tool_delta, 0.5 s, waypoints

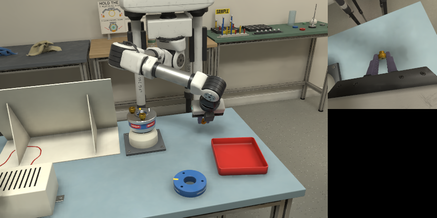R 131 544 977, -5 82 57, 100 1 8, 21. Base. Camera 588, -2 45 89, 100 4 0

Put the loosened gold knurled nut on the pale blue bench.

R494479498477459552488 B500500500
